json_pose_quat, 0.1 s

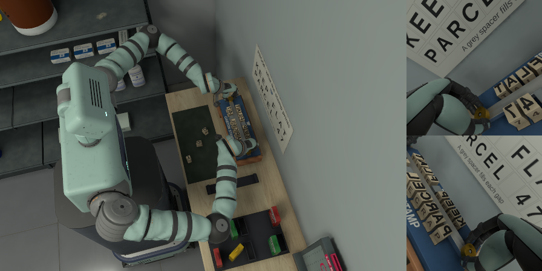R 540 -3 86, 7 2 -100, 97 25 7, 16, tips 11 23 104, 21 50 105, 5 53 105. L 543 261 87, 7 2 -100, -97 -25 -7, 17, tips 16 -23 105, 20 -52 106, 6 -51 105. Base. Camera 276 -512 1321, 7 45 -89, 97 -24 -4
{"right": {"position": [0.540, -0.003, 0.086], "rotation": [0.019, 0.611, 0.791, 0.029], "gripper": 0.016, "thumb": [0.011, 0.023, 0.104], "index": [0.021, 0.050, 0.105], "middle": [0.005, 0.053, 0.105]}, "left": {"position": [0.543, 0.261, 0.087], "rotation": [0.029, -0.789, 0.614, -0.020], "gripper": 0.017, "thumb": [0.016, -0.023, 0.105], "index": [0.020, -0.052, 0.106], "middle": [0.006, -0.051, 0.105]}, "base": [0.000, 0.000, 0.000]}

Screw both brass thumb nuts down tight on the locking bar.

{"right": {"position": [0.541, -0.003, 0.087], "rotation": [0.022, 0.689, 0.724, 0.026], "gripper": 0.001, "thumb": [0.015, 0.044, 0.097], "index": [0.018, 0.039, 0.101], "middle": [0.005, 0.043, 0.100]}, "left": {"position": [0.543, 0.260, 0.087], "rotation": [0.025, -0.721, 0.692, -0.023], "gripper": 0.001, "thumb": [0.013, -0.043, 0.098], "index": [0.018, -0.040, 0.102], "middle": [0.005, -0.044, 0.102]}, "base": [0.000, 0.000, -0.001]}
